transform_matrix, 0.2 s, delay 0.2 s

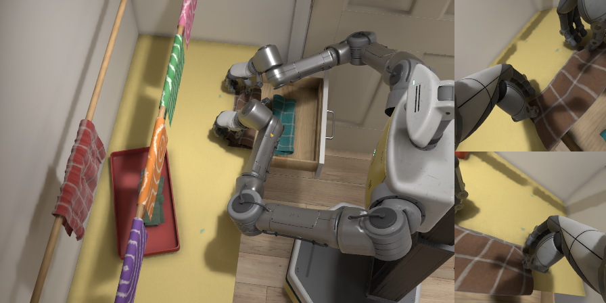R 607 -349 789, -8 1 -100, 99 -10 -8, 30, tips 15 28 134, 25 74 135, 7 74 136, -11 75 131. L 589 -163 792, -7 2 -100, -98 20 7, 30, tips 15 -27 134, 25 -74 136, 6 -74 135, -12 -74 132. Base. Camera 344 764 2441, 13 -46 -88, -96 -27 0
right matrix: 0.104 0.991 -0.079 0.607 0.995 -0.104 0.011 -0.349 0.002 -0.080 -0.997 0.789; gripper: 0.030; thumb: 0.015 0.028 0.134; index: 0.025 0.074 0.135; middle: 0.007 0.074 0.136; ring: -0.011 0.075 0.131
left matrix: -0.205 -0.976 -0.071 0.589 -0.979 0.204 0.020 -0.163 -0.005 0.074 -0.997 0.792; gripper: 0.030; thumb: 0.015 -0.027 0.134; index: 0.025 -0.074 0.136; middle: 0.006 -0.074 0.135; ring: -0.012 -0.074 0.132
base: 0.000 0.000 0.000

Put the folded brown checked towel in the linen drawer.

right matrix: 0.104 0.992 -0.077 0.610 0.995 -0.104 0.011 -0.348 0.003 -0.078 -0.997 0.809; thumb: 0.015 0.027 0.134; middle: 0.007 0.075 0.136
left matrix: -0.205 -0.976 -0.070 0.592 -0.979 0.204 0.019 -0.162 -0.005 0.072 -0.997 0.812; thumb: 0.014 -0.027 0.134; index: 0.025 -0.074 0.135
